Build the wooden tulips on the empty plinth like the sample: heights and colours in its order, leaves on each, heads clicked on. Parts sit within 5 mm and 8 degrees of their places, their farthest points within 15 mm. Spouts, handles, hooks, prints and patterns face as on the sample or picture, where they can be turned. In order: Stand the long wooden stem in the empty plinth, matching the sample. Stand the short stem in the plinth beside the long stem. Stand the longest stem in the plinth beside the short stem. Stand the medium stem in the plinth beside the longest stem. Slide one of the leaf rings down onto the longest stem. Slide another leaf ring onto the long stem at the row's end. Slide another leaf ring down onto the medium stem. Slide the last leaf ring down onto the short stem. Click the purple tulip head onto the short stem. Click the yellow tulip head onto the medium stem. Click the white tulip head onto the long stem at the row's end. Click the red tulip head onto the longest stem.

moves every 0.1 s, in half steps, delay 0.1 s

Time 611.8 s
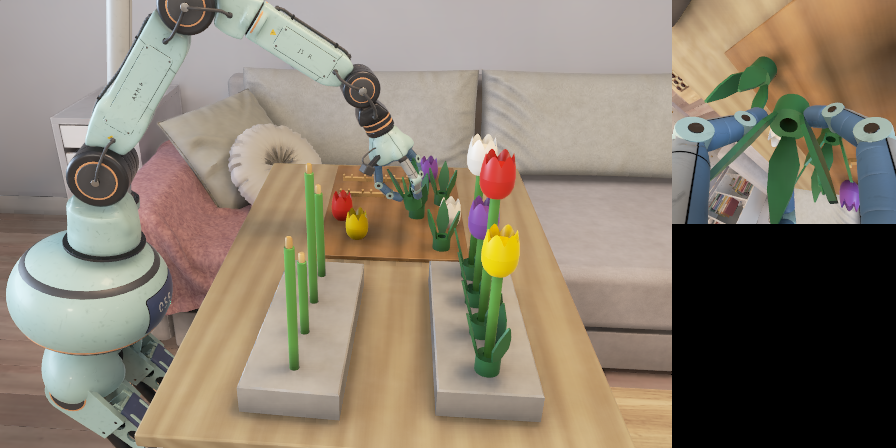C526 R535626554544590503463515592037t500476645i524514646m477514645e431531546

hold
R500500500
hold
R498496500
R496480496
R491460485500504500500
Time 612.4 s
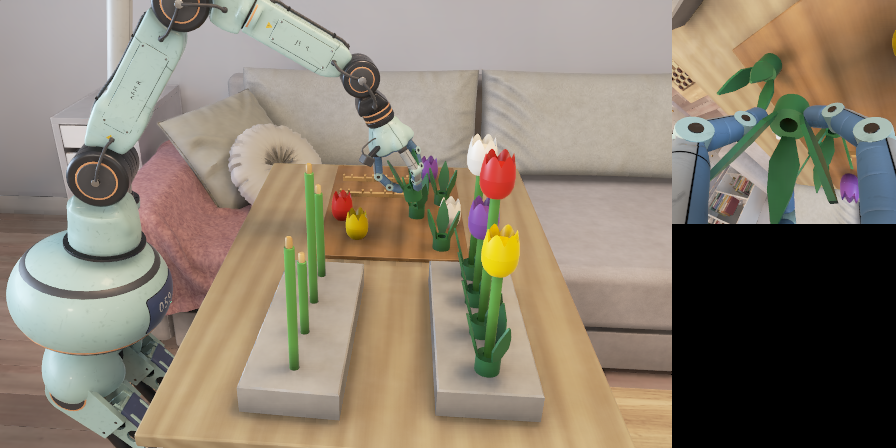C526 R535622554544590503463515592037t500476645i524514646m477514645e429530545

R478442466502510504500
R465434450504518506500
R458432437505526508500
R454434433505532512500
R453436429505536512500
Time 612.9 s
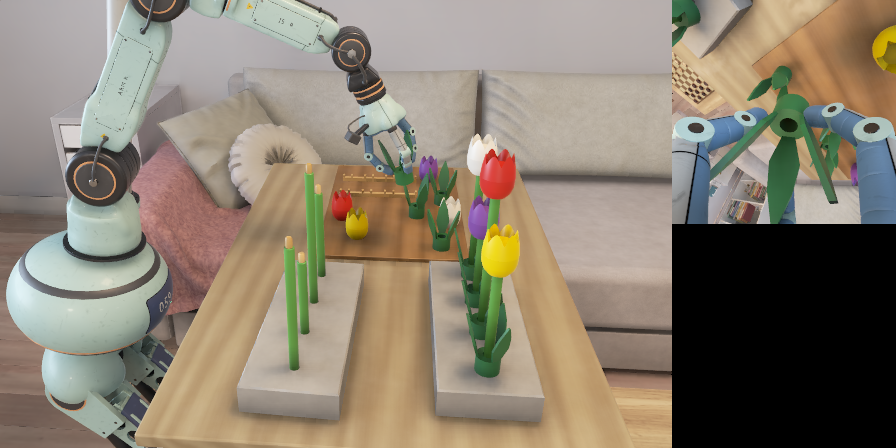C526 R528607543540591500474511596037t500476645i524514646m477514645e419525543

R453438427505536512500i487490494
R453442427503536512500
R451442426503538512500
R451444426501538510500
R449444424501538510500
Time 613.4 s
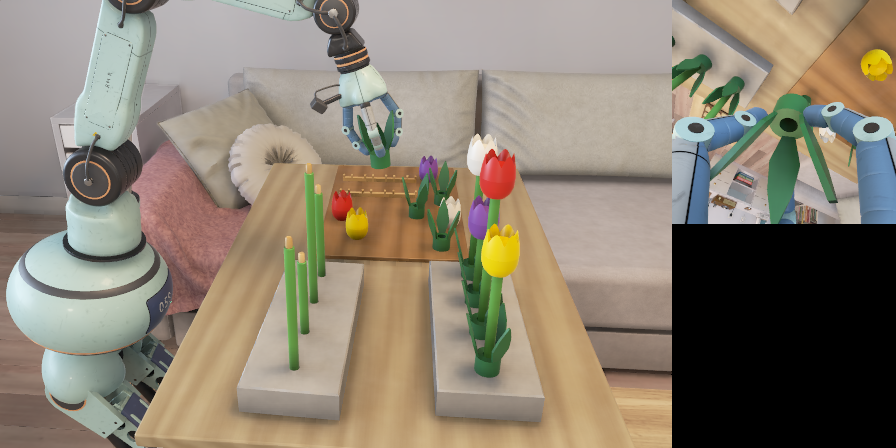C526 R513589522528596492510505599037t500475645i524513646m477514645e409521540

R451446424501538510500
R451446422499538510500
R451448422497538508500
R449450422497538508500
R447452422497536508500
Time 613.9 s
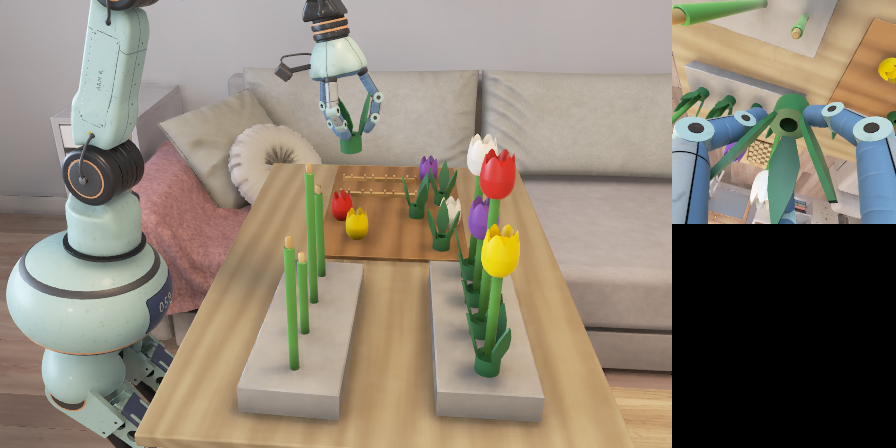C526 R501576503518597485540506591037t500475645i524513646m477514645e407520539

R449456420498532506500
R451468424498524506500
R456482433498516504500
R471502456498508502500
R486518477
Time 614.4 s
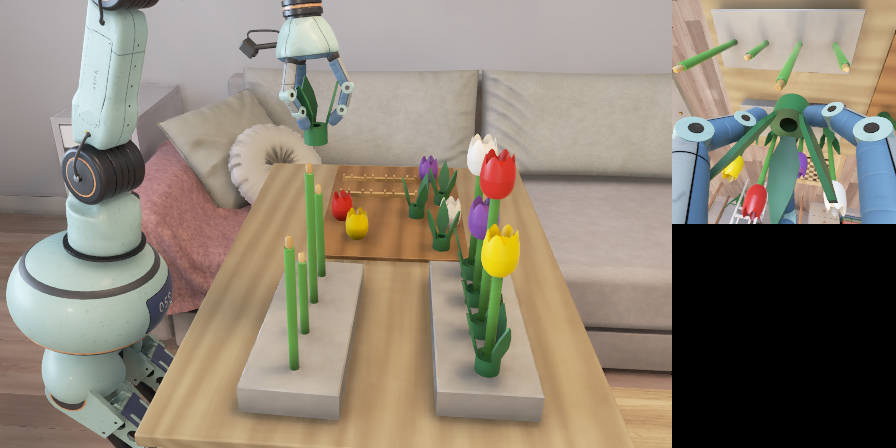C526 R487566483509598481562510578037t500475645i524513646m477514645e406520536

R495518492
hold
hold
Rm511493496
hold
R502508500498502500500
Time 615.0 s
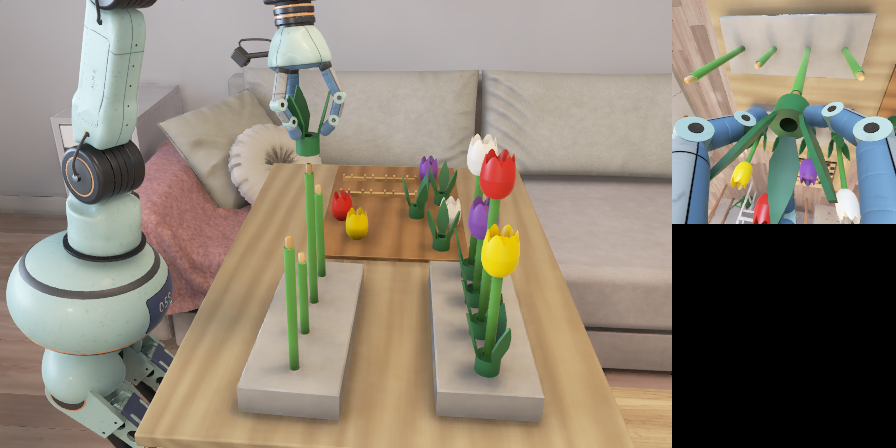C526 R485569480509598480563511577037t500475645i524513646m477514645e406520536

R502516500
R500518500
R500516500
R500516500
R500518500
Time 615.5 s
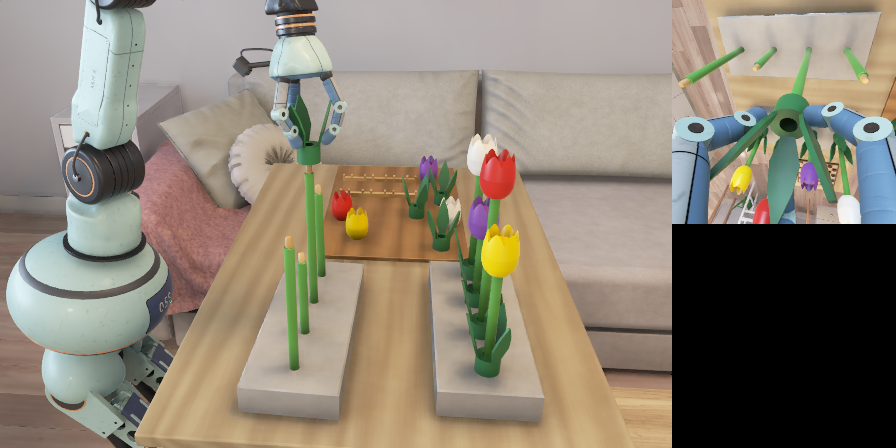C526 R485573479508597479563511577037t500475645i524513646m477514645e405520536

R500518500
R500516500
R498514500
R500514500
R500512500
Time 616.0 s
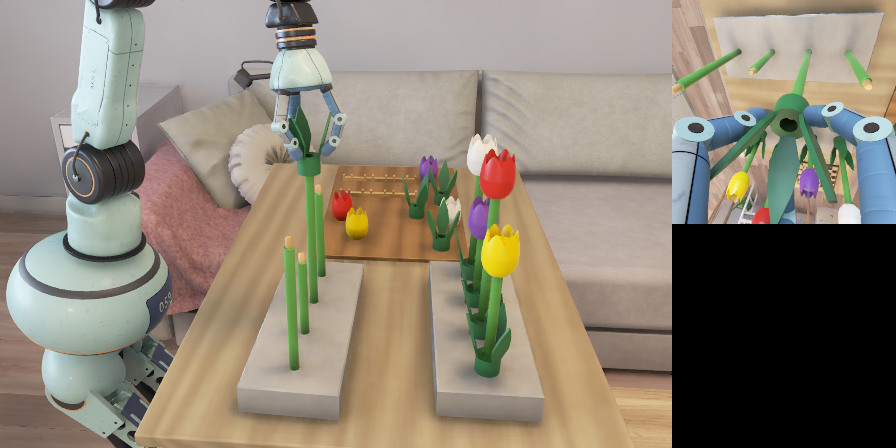C526 R485577479508597479563511577037t500475645i524513646m477514645e405520537

R500512502
hold
hold
hold
R502516498508500503500t500505498i493495497m506496498
R504534498516498505500t500501500i499500500m501500500
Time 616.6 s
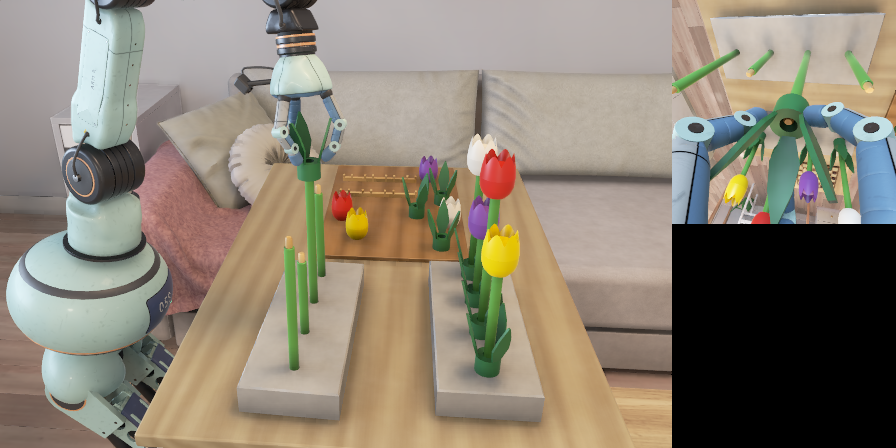C526 R485579480508597479563511577037t500475645i524513646m477514645e405520537

R504554498518498507500t500498500i502501500m498501500
R502566502520498507500t500499500i501500500m499500500
R500562502530498500500t500498500i502501500m498501500
R498552500539498491500t500495500i504502500m496502500
R498542498535498482500t500488500i509505500m490506500
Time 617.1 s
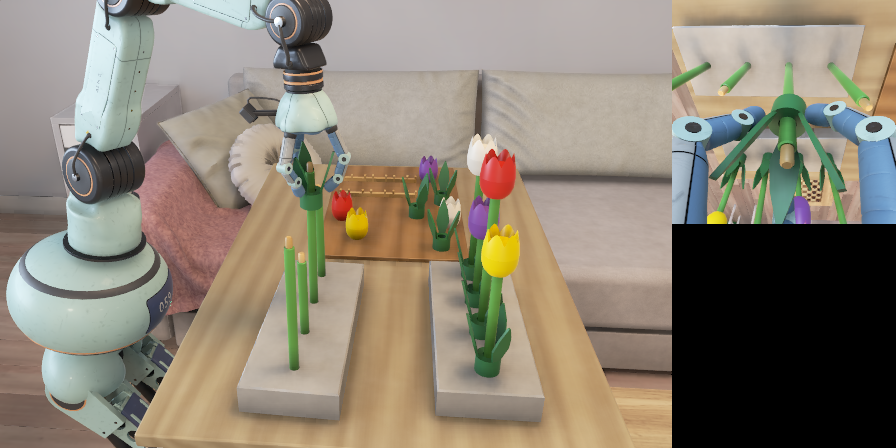C526 R486593480504600498562499579041t500473646i526515646m475515645e412523531

R498538496532498478500m491505501
R496534498530500478500t500493501i506504501
R496532496530500478500
R498532496530500476500t500499500i501501500
R498534496528500478500
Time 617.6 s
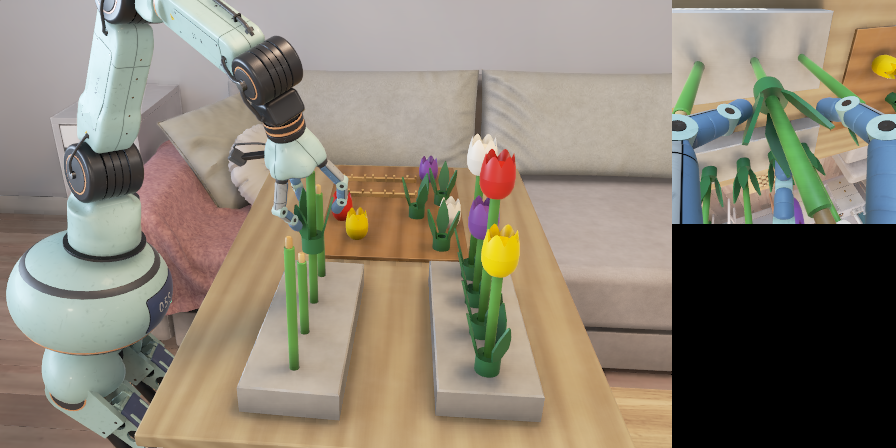C526 R486603481522593528557464574064t500461647i535520647m465520646e413524523

R498540498517500487500
R500544500
R500546500
R500544500t500504500i494497499m506497499
R500546500t500508499i489494498m511494498
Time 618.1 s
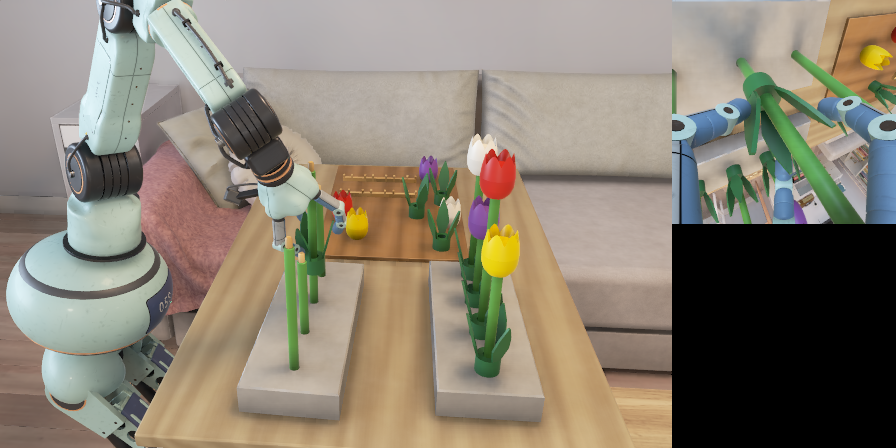C526 R486614480531586541552449568066t500460646i536520646m464520647e416527517

R500546500t500511497i486492496m515492496
R500546500t500508498i490494497m510494497
R500544502t500505499i494497499m506497499
R500532502t500501500i498499500m502499500
R500518500t500499500i501501500m499501500
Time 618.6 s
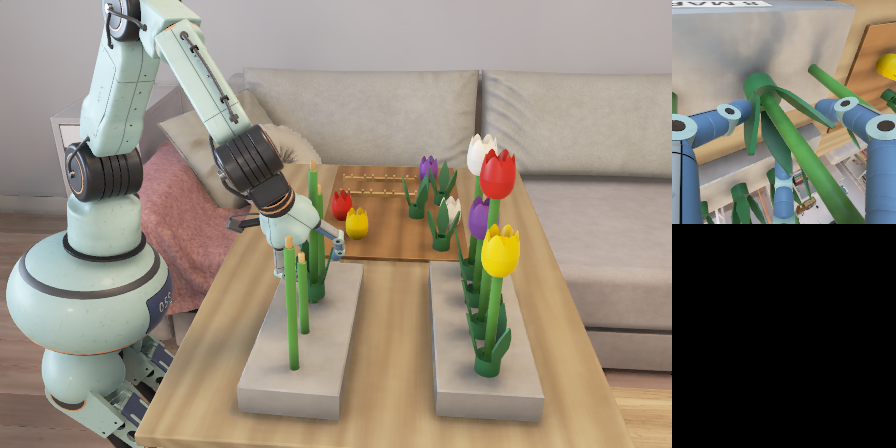C526 R486626480531586540552449568061t500461646i534519646m467519646e419530514

R500508500t500497500i503502500m497502500
Rt500496500i503502500m496502500
hold
Ri502501500
Ri501501500m499501500
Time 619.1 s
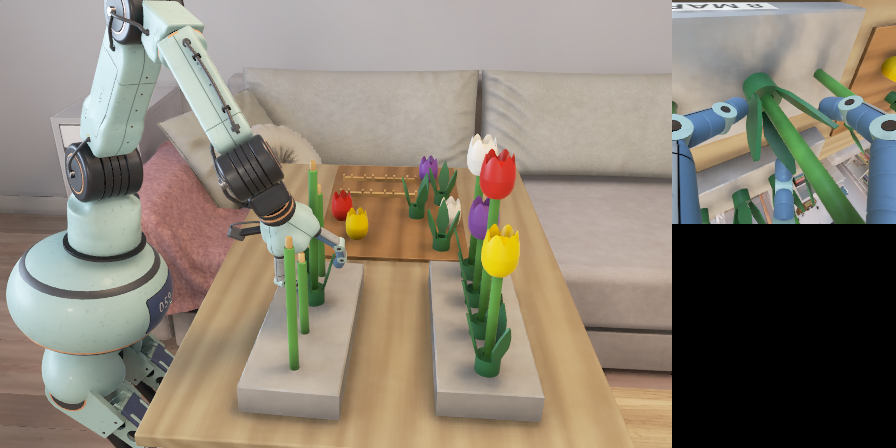C526 R486629480531586540552449568070t500457646i537521646m463521647e420531513

R500498500t500496500i504503500m496503500
R500496500
R500492500m497502500
R498484500
R496476498t500496500i504502500m496502500
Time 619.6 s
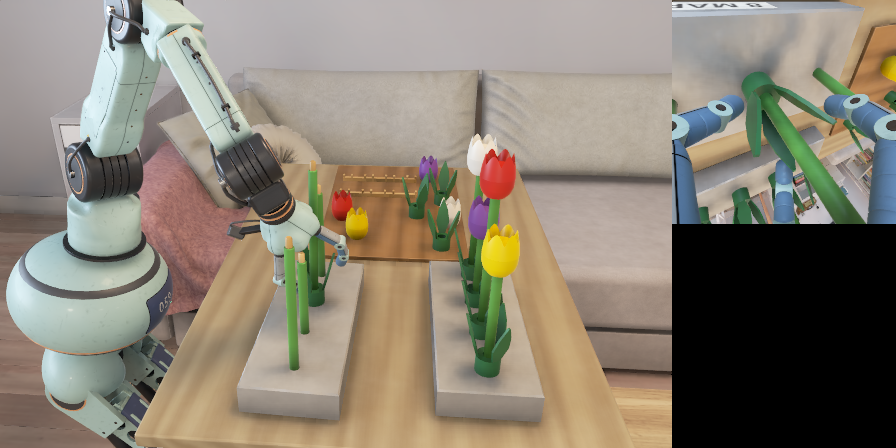C526 R486628480531586540552449568078t500453646i541524646m459524647e419530514

R493468491
R487460483
R480442473500502500500
R476424470500504500500
R477406482500508500500
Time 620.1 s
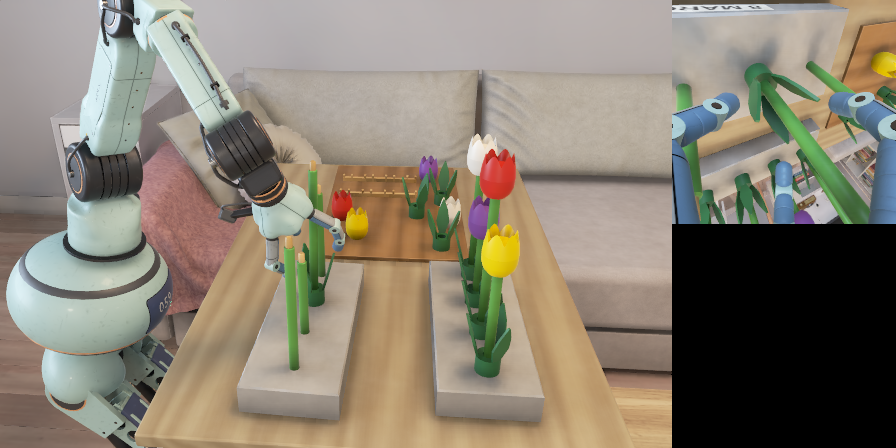C526 R483618477531586540553449568086t500449646i544526646m456526647e416528515

R486398503500514502500
R502400530500518502500
R518412555502520502500
R531430574502522502500
R542448583502522502500
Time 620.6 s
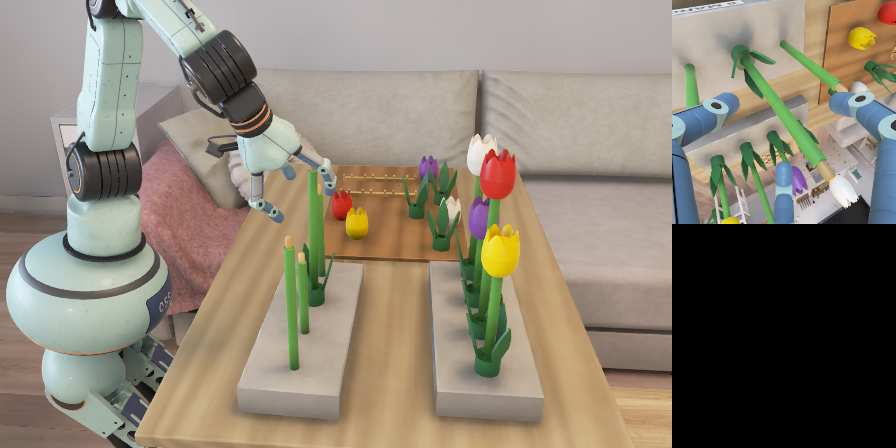C526 R481592480536587535562450560086t500449646i544526646m455526647e407522526

R550466590502522500500
R558480590502522500500
R562496588502522500500
R568506587502522498500
R570514583504522498500
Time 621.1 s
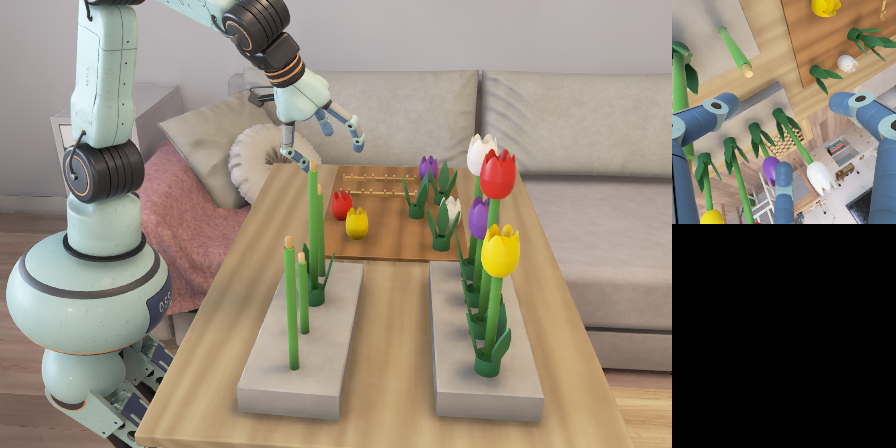C526 R495584504541587528574451545086t500449646i544526646m455526647e401518538

R575522579504522498500
R579530574502518498500
R581536570502514498500
R582540564
R582546558
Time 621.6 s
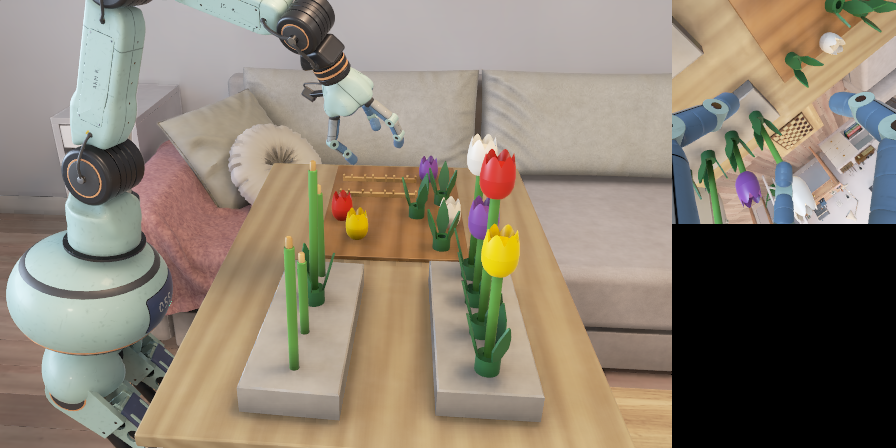C526 R516590525546586522581449530086t500449646i544526646m455526647e406520539

R583554552
R583560548
R579570542
R570576535
R556582526
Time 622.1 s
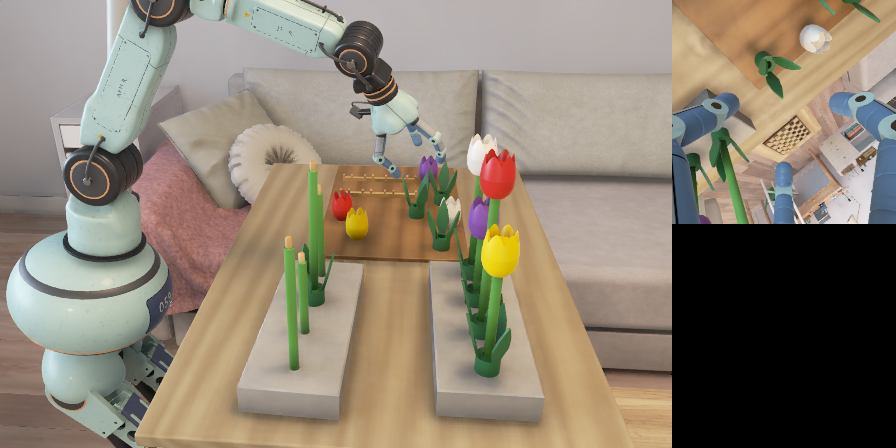C526 R537604539546586522581449529086t500449646i544526646m455526647e425528538

R541580517
R525566510
R514546505
R504522500
hold
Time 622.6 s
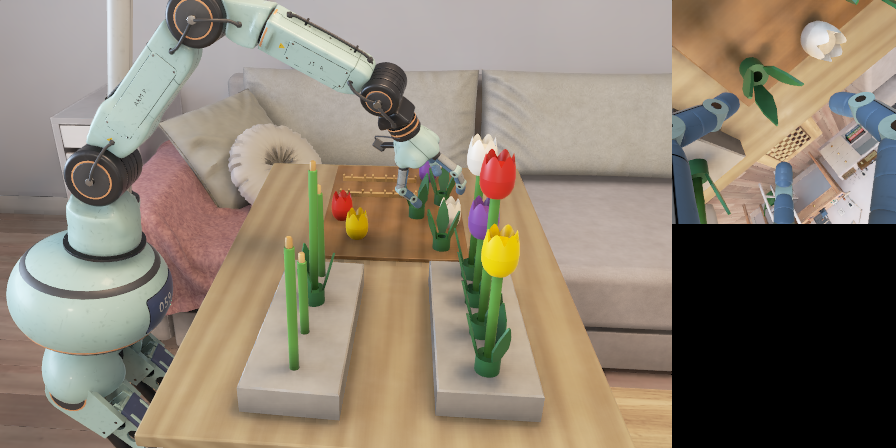C526 R547622544547586522581449530086t500449646i544526646m455526647e438536538

R500500498
hold
hold
hold
R502518502
R508540505
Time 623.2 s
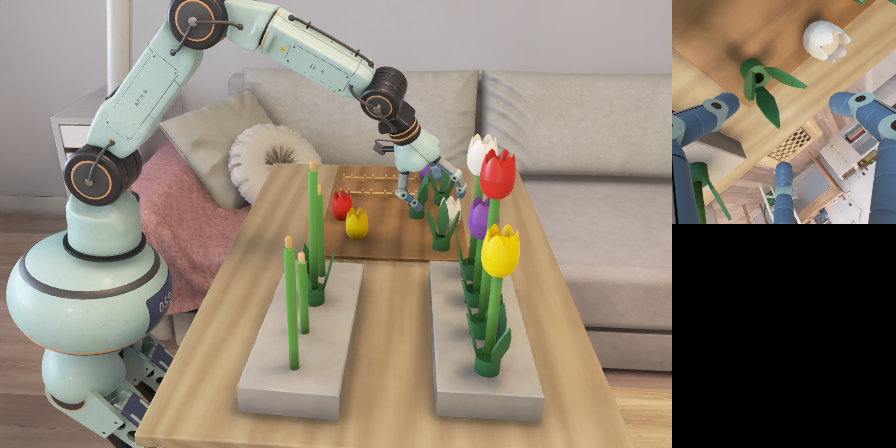C526 R547623544547586522580448530086t500449646i544526646m455526647e438536538

R514564507
R516580507
R512576507
R510560505
R506540504
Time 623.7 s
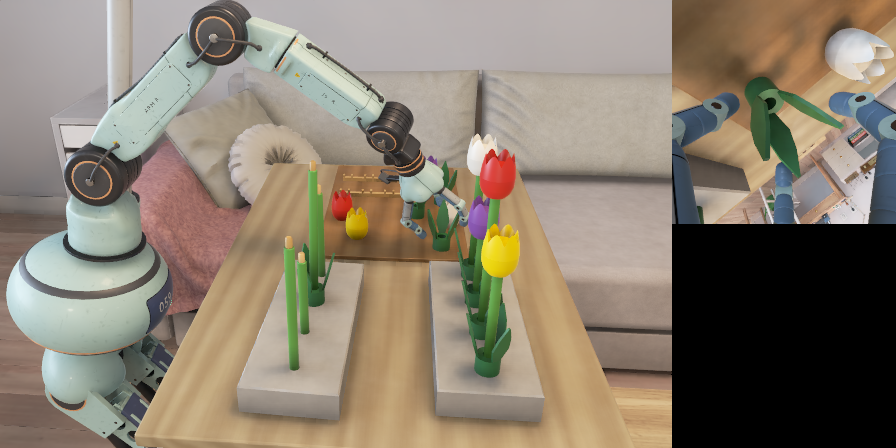C526 R551641546547586522581449529086t500449646i544526646m455526647e446543538

R504526502500500500500t500505500i495497500m504498500
R502512502
Rt500505500m504498500
R500500500t500505500i496498500m504497500
Rt500505500i496498500m504497500
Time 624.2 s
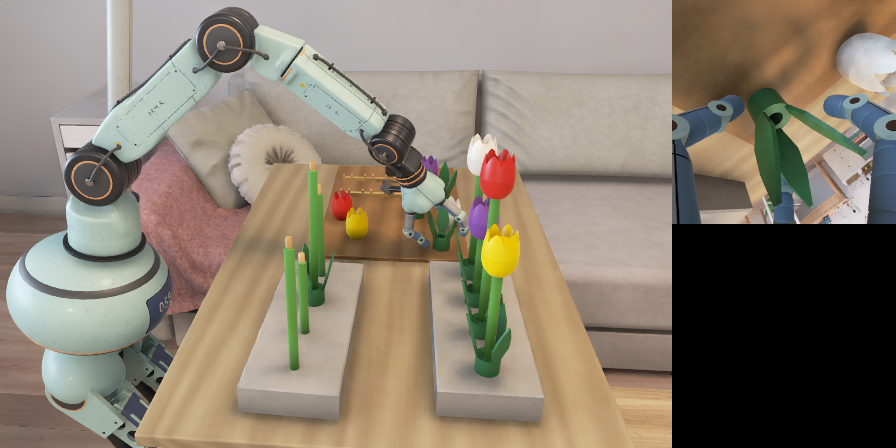C526 R552646546547586522581449530077t500454646i540523646m459524647e449546538

Ri496498500m504497500
Rt500504500i496498500m504498500
Rt500504500i496498500m505498500
Rt500504500i496498500m505498500
Rt500504500i496498500m504498500
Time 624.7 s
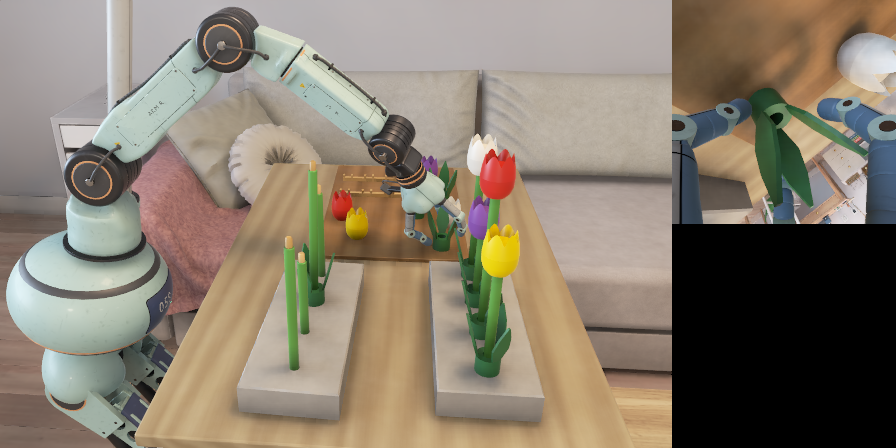C526 R552646546547586522581449529064t500461646i535520646m465520647e449546538

Rt500504500i496497500m504497500
Rt500504500i496497500m504497500
Rt500504500i496497500m504497500
Rt500504500i496498500m505498500
Rt500504500i496498500m505498500
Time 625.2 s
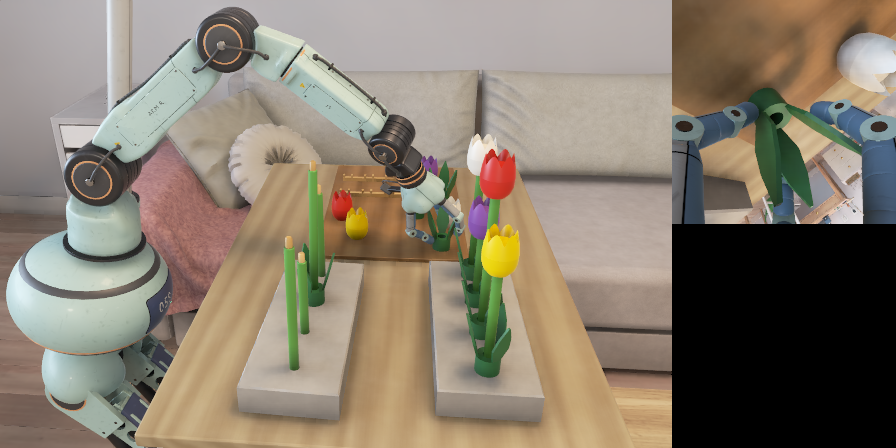C526 R552646546547586522581449530050t500467646i529516646m471516647e449546538

Rt500504500i496498500m505498500
Rt500499500i499500500m501499500
Rt500504499i493496498m507496498
Rt500509497i488493495m512493495
Rt500513496i484491493m516491493
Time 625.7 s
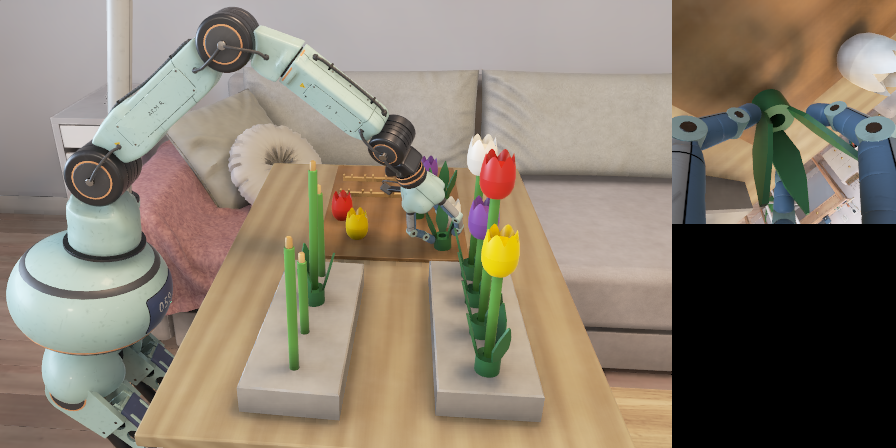C526 R552646546547586522581449530039t500471646i524514646m477514646e449546538

R500498500i487493495
R500490500t500512496i487493495m513492494
R500474500m513492495
R498434498
R496400496i488492495
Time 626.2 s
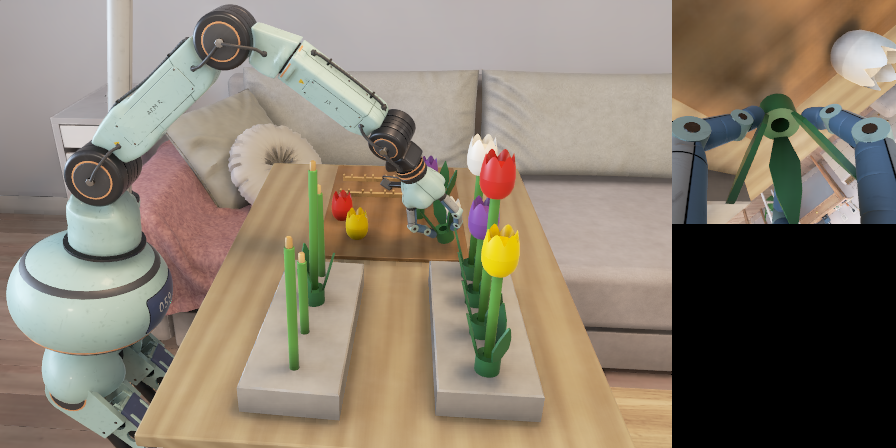C526 R551639546547586522580449530036t500473646i522513645m478513645e446543538

R494402494
R495424492
R498458494
hold
hold
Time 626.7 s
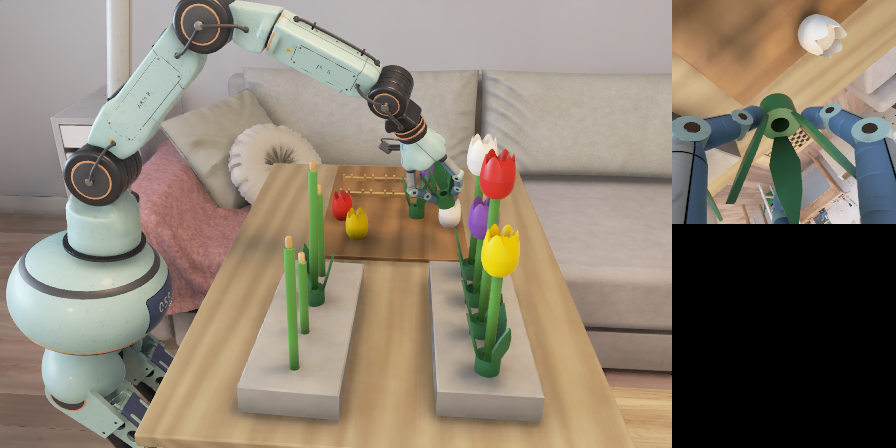C526 R550622544547586522581449530036t500473646i522513645m478513645e440538538

R500500500
hold
R498490496
R495474490
R482458473500498502500
R467452452498496504500
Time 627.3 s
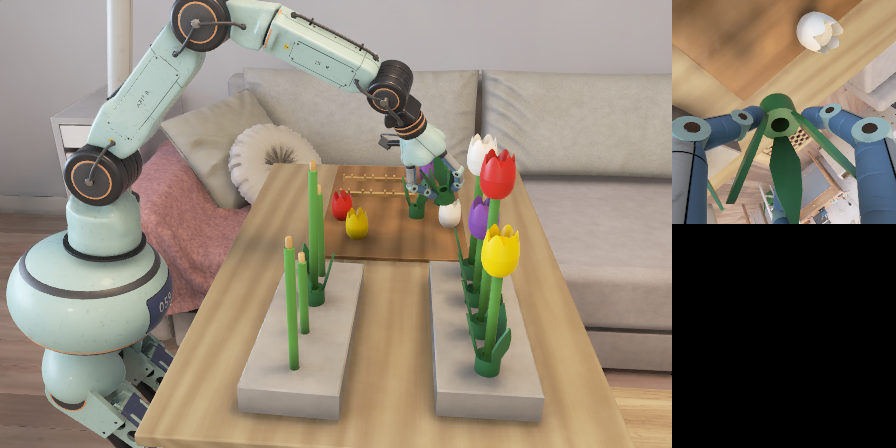C526 R549619543546586522581449530036t500473646i522513645m478513645e439537538

R458448433496494504500t500512496m512491495
R451452424494490504500
R449456422494488506500
R449458420491488507500
R447460418491488507500
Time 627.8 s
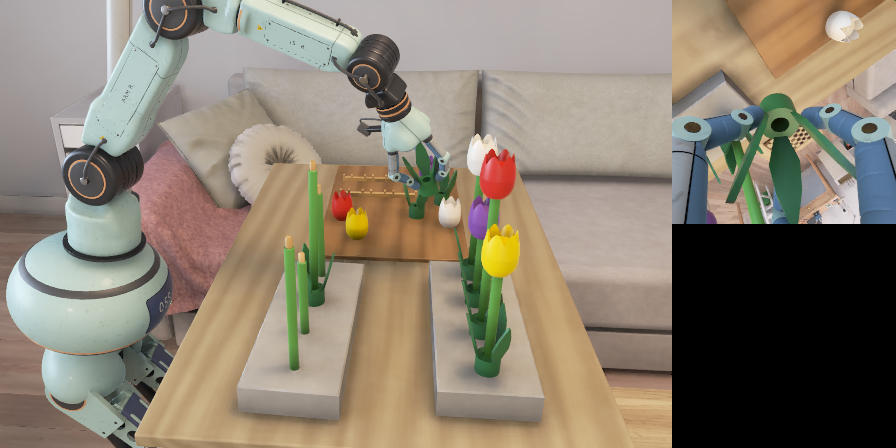C526 R537606524541588522580453538036t500473646i522513645m478512645e430531533

R447462418491488507500
R449464420491488507500
R449462418491486507500i489492495m512491494
R447464418493486508500
R448466416493486508500
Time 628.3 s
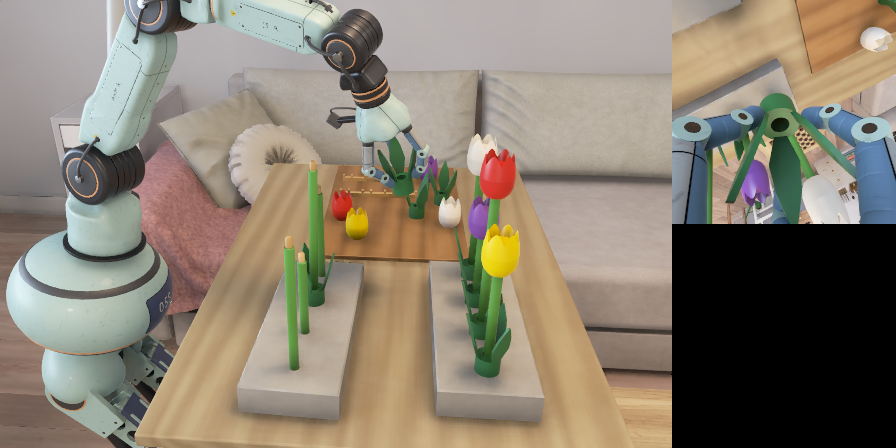C526 R523595502534592519577461551036t500473646i522512645m478512645e425529528

R448466416493488508500
R447468418493488508500
R447468418493486508500
R447468418493486508500
R448470416493486508500
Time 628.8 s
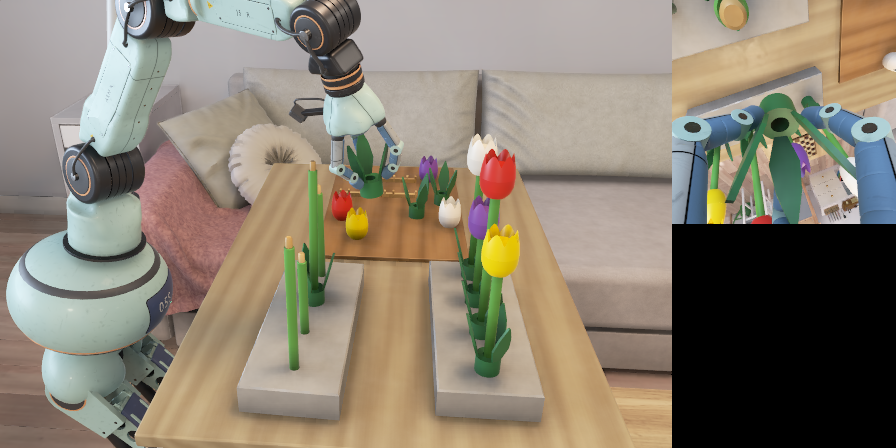C526 R508586479525595518572469563036t500472646i522512645m478512645e423530521

R446470416493488508500
R446472416493488508500
R448472416495486508500
R446476416495486508500
R446480416495488508500
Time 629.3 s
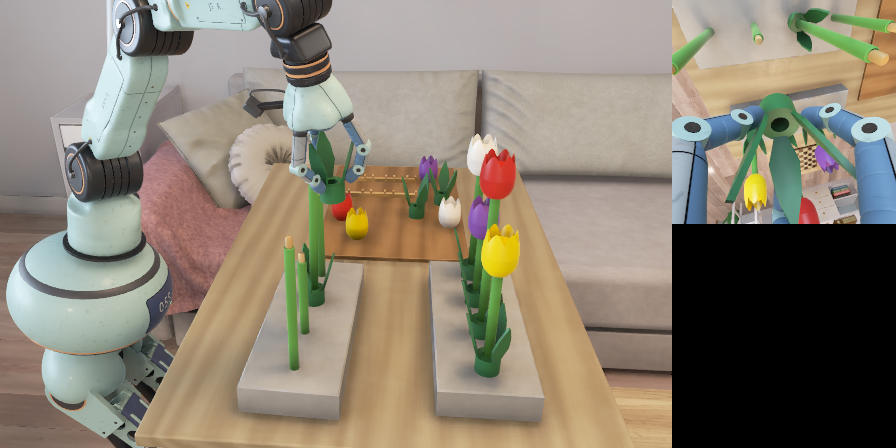C526 R493578456517597516565477572036t500472646i522512645m478512645e424534509

R447484420496492506500
R453496429498496504500t500513495i489492496
R464508445
R480520469
R493520487
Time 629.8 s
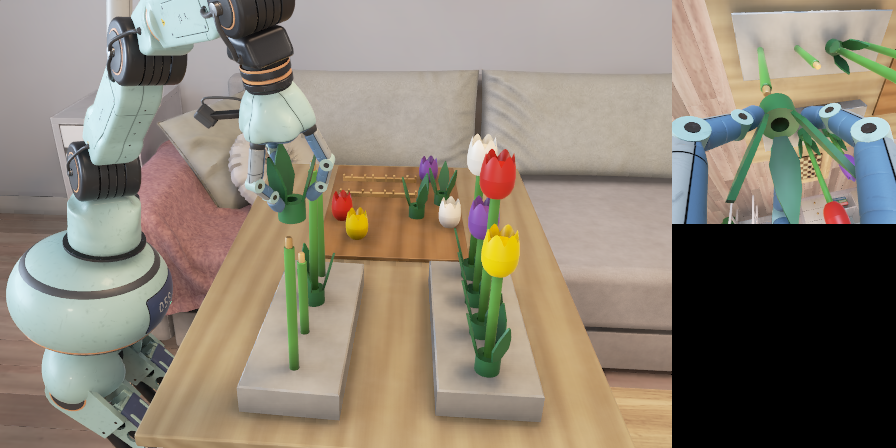C526 R481577437513598514562481576036t500472646i522512645m478512645e424543495

hold
hold
Rm511490495
hold
R500504500
R498510500500498500500
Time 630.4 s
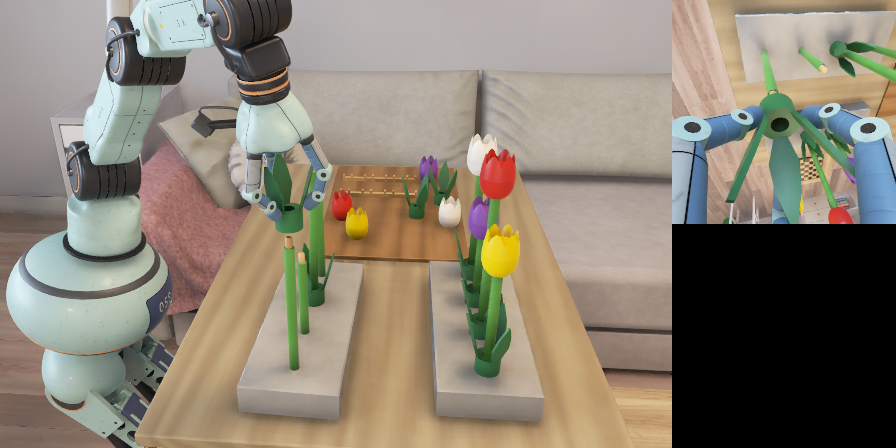C526 R481579437512598514562481576036t500472646i522512645m478512645e423543495

R498514500
R498514500
R500514500
R500514500
R500516500
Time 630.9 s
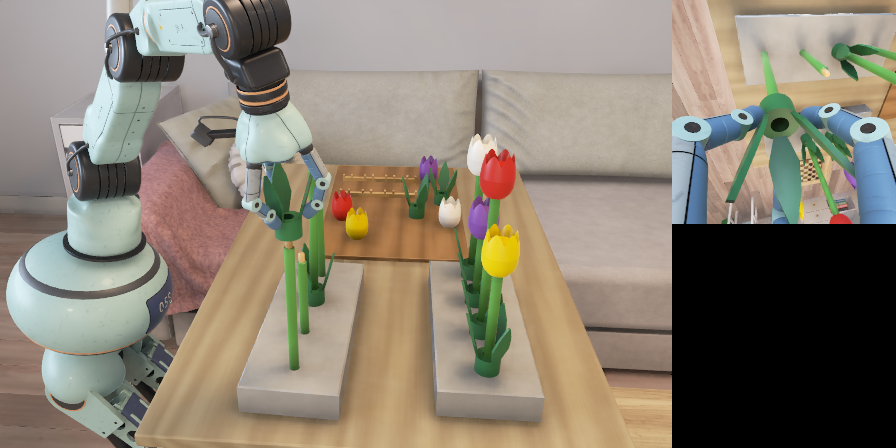C526 R480583437512598514561481577036t500472646i522512645m478512646e423542496

R500518500
R500516500
R500512500
R500512500
R500512500
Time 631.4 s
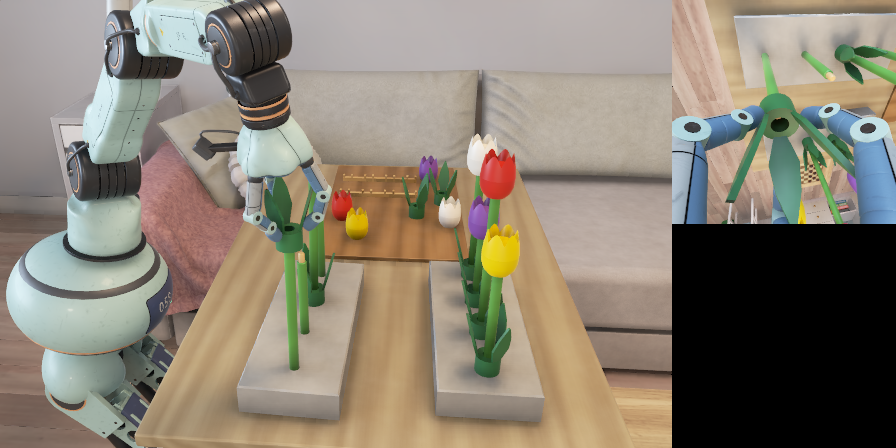C526 R480587437512598514561481577036t500472646i522512645m478512646e423541497

R498510500
hold
Ri490492496
hold
hold
R502516502494500504500t500507498i495496498m506495498
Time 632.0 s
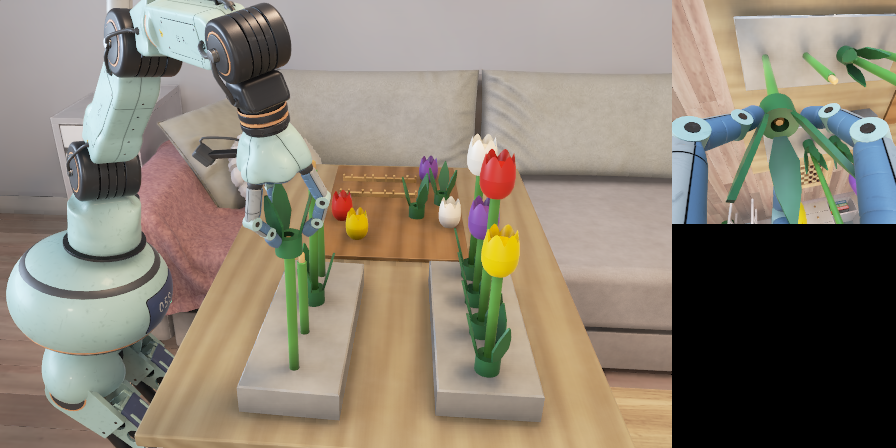C526 R480589437512598514561481577036t500472646i522512646m478512646e422540498

R502534502489500509500t500501500i499500500m501500500
R500550502487498511500t500498500i502501500m498501500
R498562500485498511500t500500499i500500499m500500499
R498560500474500506500t500498500i502501500m498500500
R498550502464500502500t500496500i503502500m497502500
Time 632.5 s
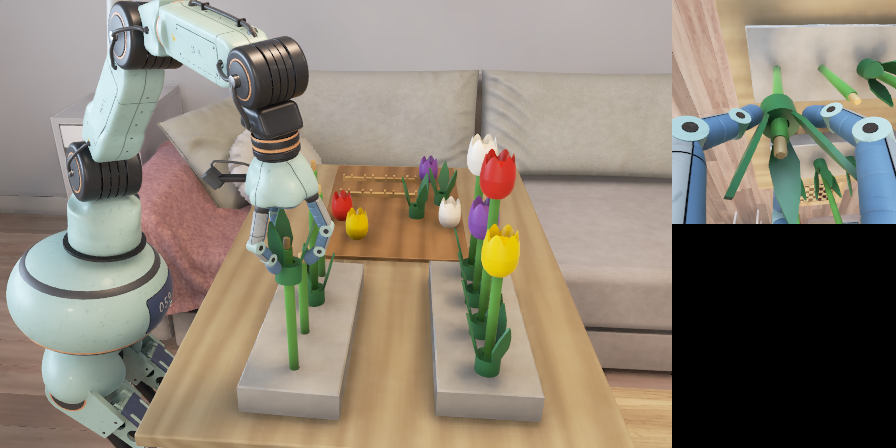C526 R480601436505600503561495579039t500471646i523513646m476513646e423538502

R498540504460500495500t500488500i512507500m488507500
R498538504463500489500t500490500i510506500m490507500
R498534504465500486500
R498532504463500485500i502502501m498502501
R498532504463500487500
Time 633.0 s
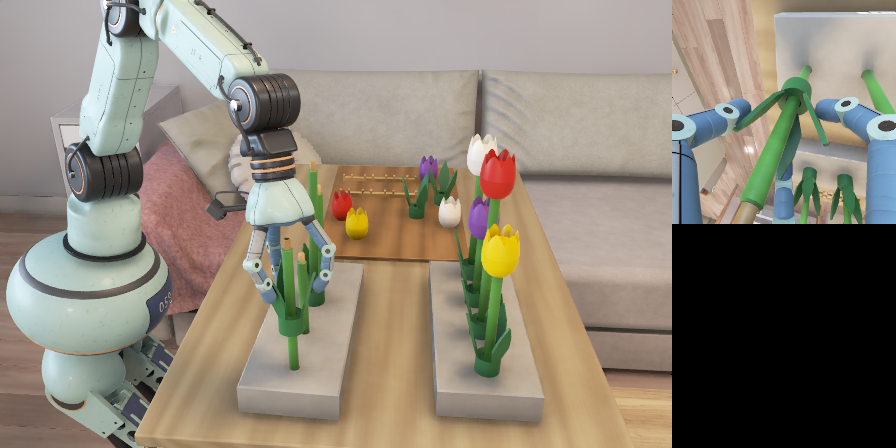C526 R480612436512594469562517576064t500459646i534520646m466520646e418528516

R500534504467500488500
R502538502481500491500t500504500i495497499m505497499
R500544502t500508499i489493497m510494497
R500550498t500509498i487492496m512493496
R500548498t500505499i492495498m508496498
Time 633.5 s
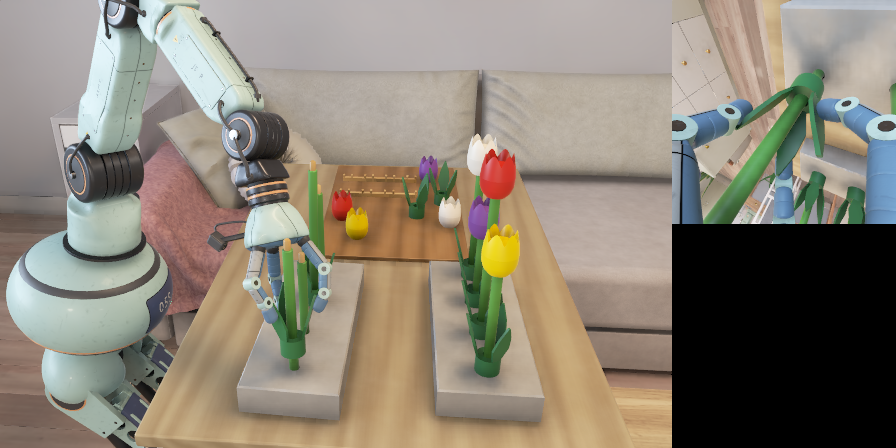C526 R480622436519586452564526572061t500462646i534519646m466519646e415526522

R500534498t500499500i498500500m502499500
R500520498t500497501i501502501m499501501
Rt500495501i503503501m497502501
Rt500495500i504503500m497502500
hold
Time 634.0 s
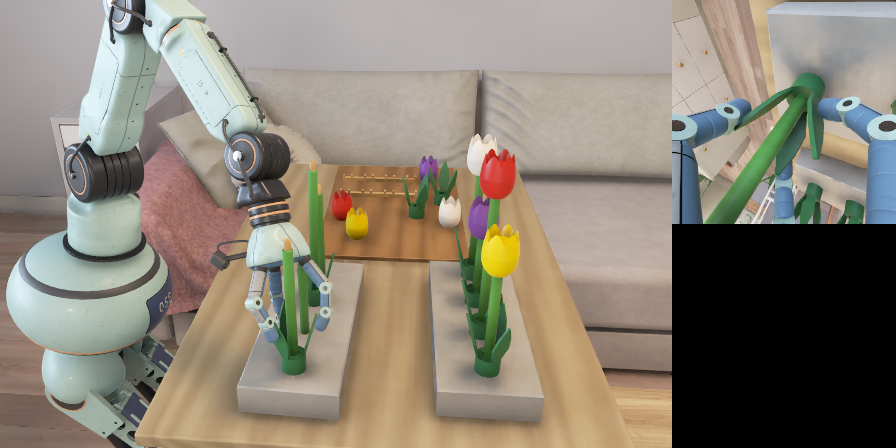C526 R480629436519586452564526572066t500459647i536521647m464520647e418528519

Ri502501500m497502500
Rt500499500m498501500
Rt500496500i503502500m496503499
R500498500
R500492500i503501500m497502500
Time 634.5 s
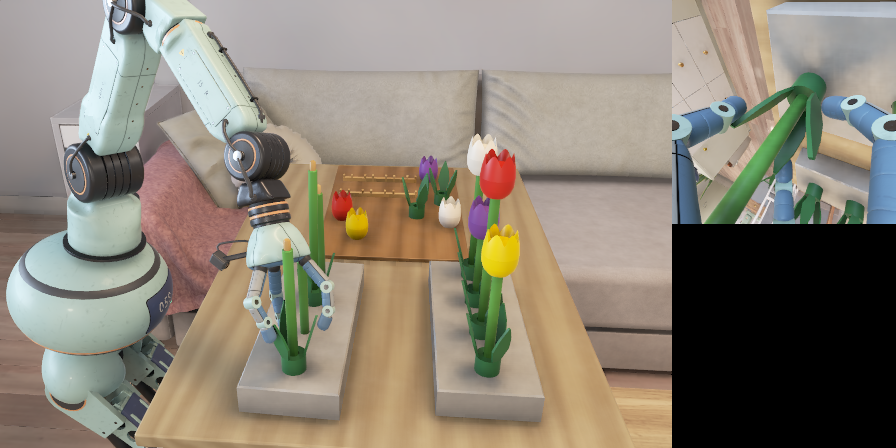C526 R480629436519586452564526572075t500454646i539523646m460523647e418528519

R500484502
R498476506t500496500i504502500m496502500
R495468512
R493460520
R488444533
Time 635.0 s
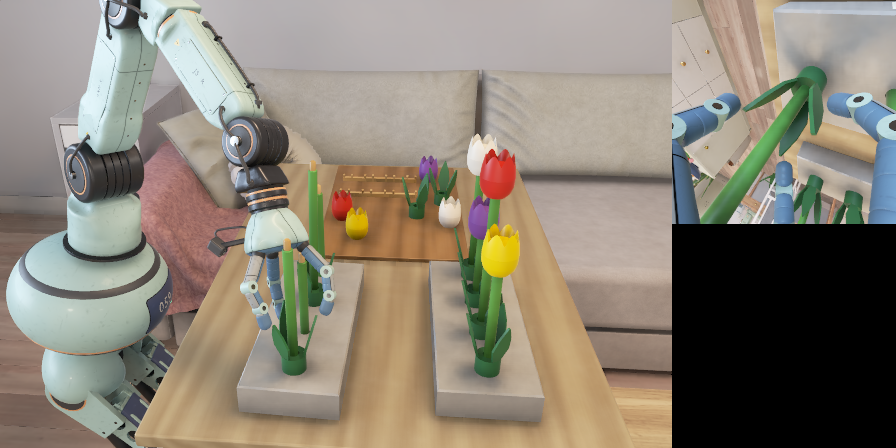C526 R479623438519586452564526572085t500450646i544525646m456526646e416526522

R487428547
R492420562
R499424574
R506432583
R512438589
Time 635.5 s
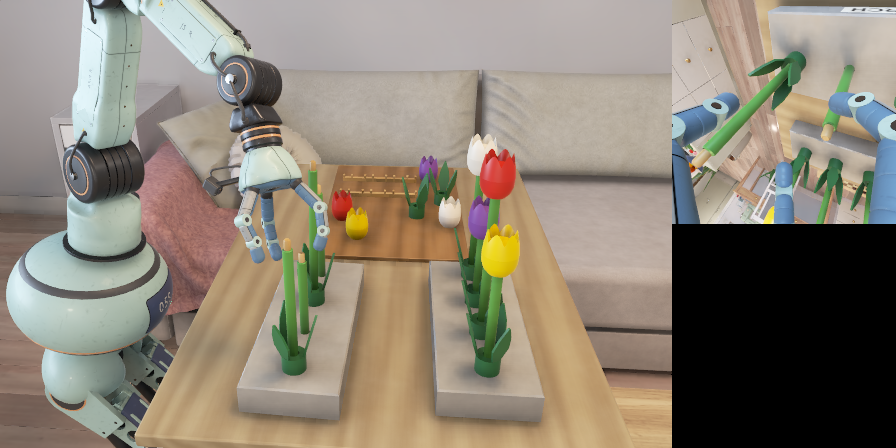C526 R477603454520585452564526572086t500449646i544526646m455526646e404519535

R516444591
R522450594
R526456596504504496500
R527462598507508492500
R529468600509512487500
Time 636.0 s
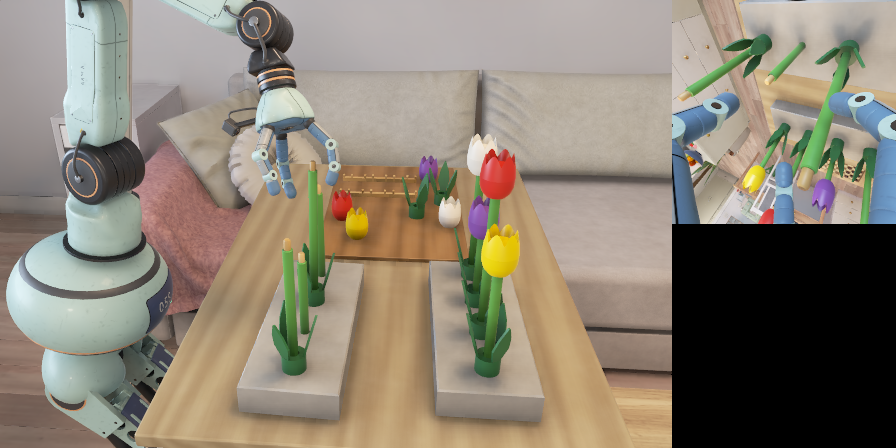C526 R482589479520586452566524571086t500449646i544526646m455526646e393517544

R533472599513516483500
R535476601517520481500
R537484601519520479500
R541490603519522479500
R543496601519522481500
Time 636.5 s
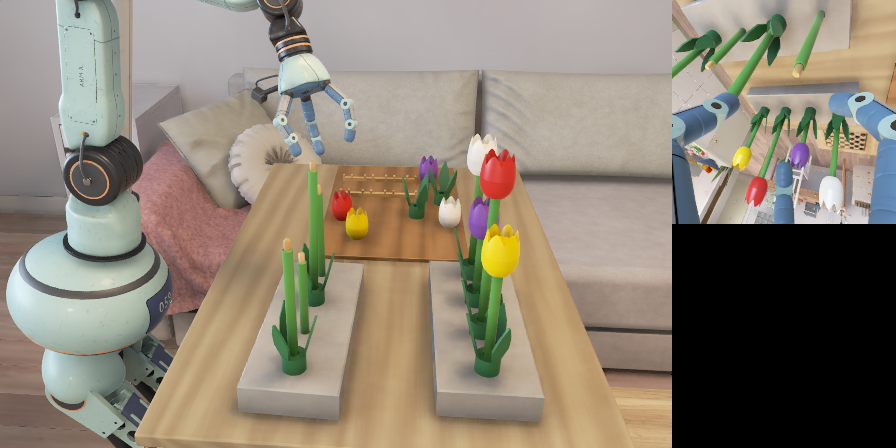C526 R491583506527587460580503560086t500449646i544526646m455526646e388516544

R545502599519522481500
R547506601519522479500
R547512599521520481500
R551518600521522481500
R554524596523522482500
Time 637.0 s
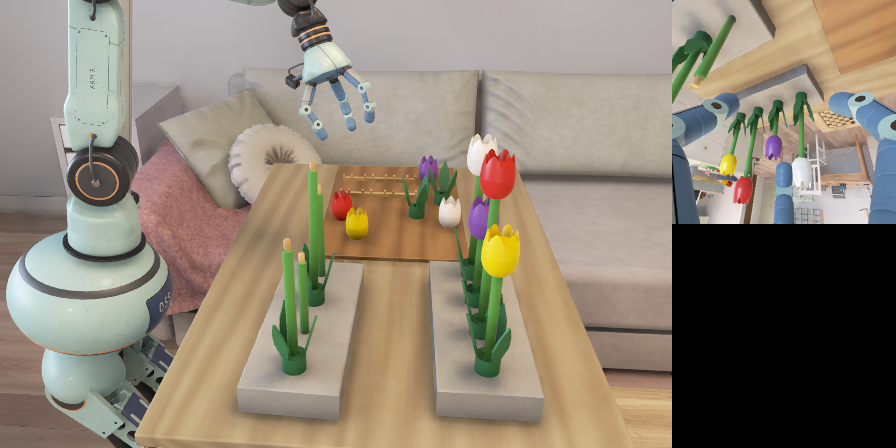C526 R504584536536588469589477539086t500449646i544526646m455526646e397517543

R552526594523520484500
R552532592523522484500
R554538590523522484500
R554544586523522486500
R554548584523520486500
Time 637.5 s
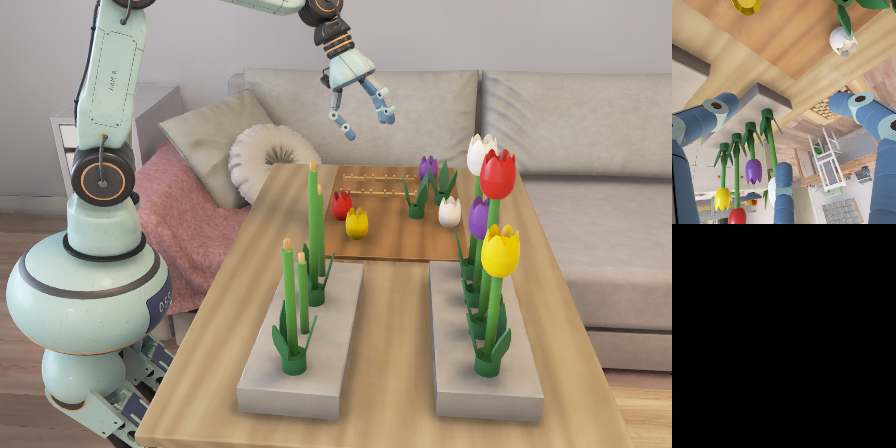C526 R516592558542588478590460516086t500449646i544526646m455526646e407520546

R555554580525520486500
R555560576525520486500
R553566570523520488500
R552572564519516489500
R545574551515510493500
